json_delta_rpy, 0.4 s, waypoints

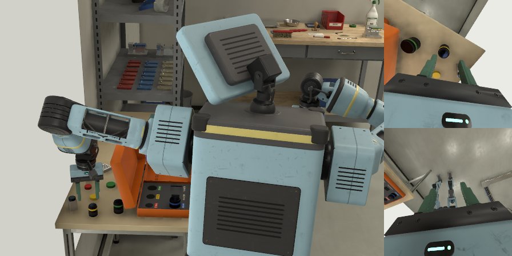R 355 -142 297, 0 0 -100, 1 -100 0, 58. L 153 594 82, 0 0 -100, -42 91 0, 52. Base. Camera -1269 -52 1052, 89 17 -41, 20 -98 3

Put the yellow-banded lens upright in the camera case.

{"right": {"position": {"x": -0.1, "y": -0.1, "z": 0.0}}, "left": {"position": {"x": 5.8, "y": -9.4, "z": -48.9}, "rotation": {"roll": 0.1, "pitch": -0.1, "yaw": 0.0}}, "base": {"forward": 0.1, "left": 0.0, "turn_left": 0.0}}
